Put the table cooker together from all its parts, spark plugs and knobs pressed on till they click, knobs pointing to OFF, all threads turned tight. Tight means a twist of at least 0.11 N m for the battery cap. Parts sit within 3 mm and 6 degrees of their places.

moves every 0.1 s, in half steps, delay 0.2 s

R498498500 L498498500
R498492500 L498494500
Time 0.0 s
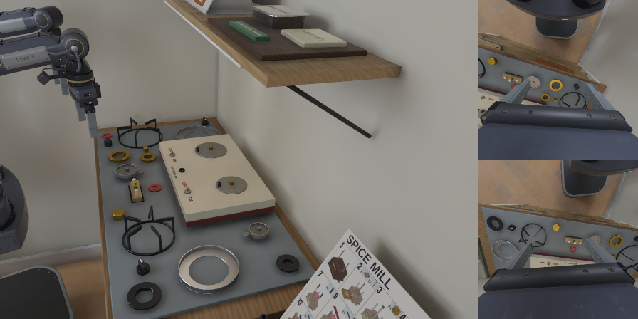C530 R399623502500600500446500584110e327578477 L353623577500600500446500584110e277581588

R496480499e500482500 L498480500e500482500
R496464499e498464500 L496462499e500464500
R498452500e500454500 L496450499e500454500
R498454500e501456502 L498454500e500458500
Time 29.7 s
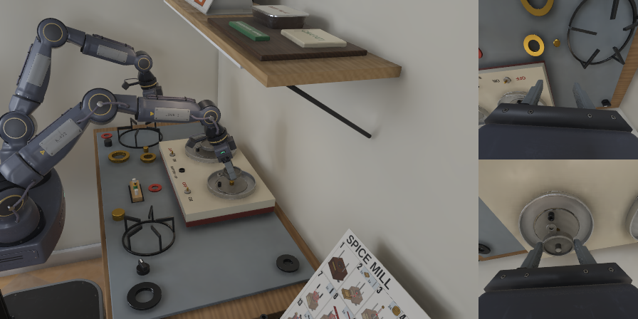C530 R503675533535593505484500599063e407609508 L422665622517599503486500599060e344579594

L390502545498474510500
L392508545498474510500
L394516543496474508500
L398524541496474506500
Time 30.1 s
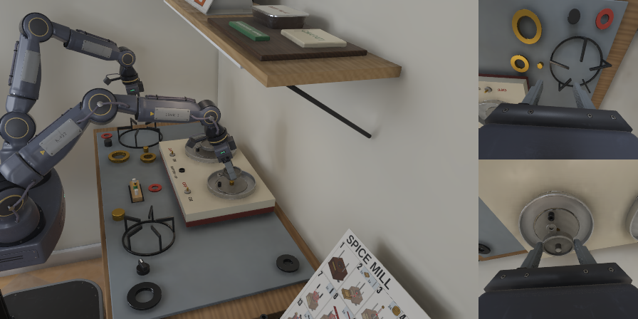C530 R503675533535593505484500599063e407609508 L400665632510599504467500594060e332576593

L400536541498476508500
L404548539498476508500
L418562533496478506500
L428576530496482504500
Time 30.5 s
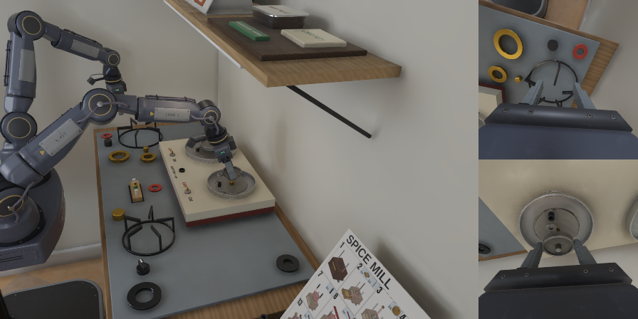C530 R503675533535593505484500599063e407609508 L378671642504600502450500586060e325575593

R498498498 L448578520498488504500
L464576512500492502500
L482564506
L490552502500498500500
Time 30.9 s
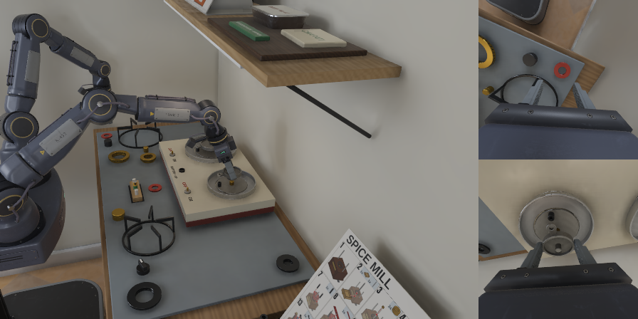C530 R503675534535593505484500599063e407609508 L363686648501600500439500579060e328578598

L496534498
L498520498
L500506498
hold
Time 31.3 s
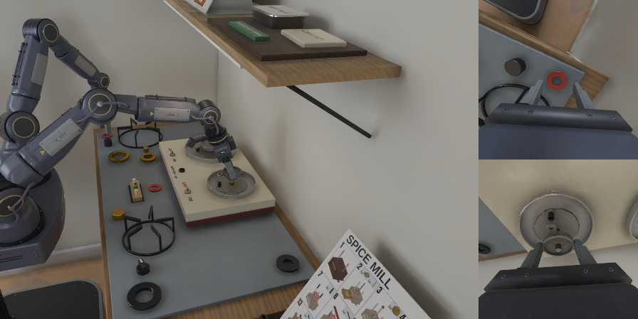C530 R503675534535593505484500599063e407609508 L361698650500600500437500578060e332582604

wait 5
R498498496
L500498496
hold
hold
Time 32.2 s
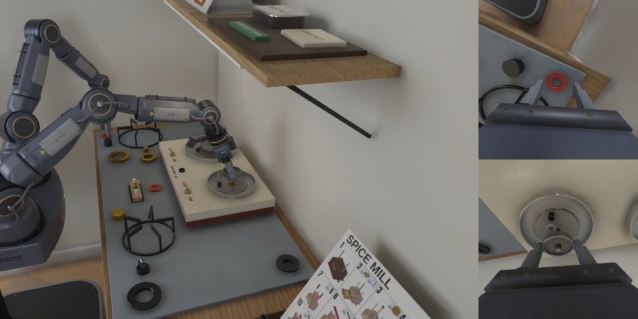C530 R503675533535593505484500599063e407609508 L361699650500600500437500578060e332582604

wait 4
R500502496500502500500 L500500498
R500506494 L500504496500498500500
R500510494 L502510496
R498510496 L500512496
